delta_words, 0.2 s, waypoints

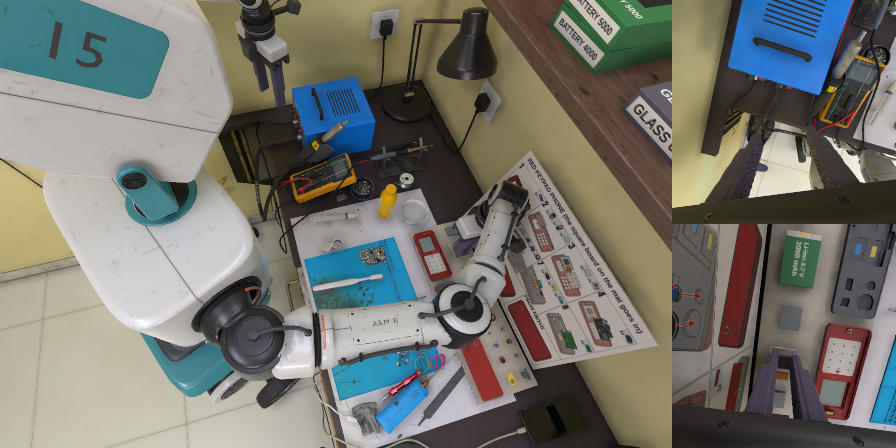R 355 869 364, -3 100 -1, -96 -3 -27, 17. L -151 648 694, 0 100 0, 66 0 -76, 60. Base. Camera 898, 1 89 45, 100 -2 0

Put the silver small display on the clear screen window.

R up 14 ccw 1 close 3 B500500500
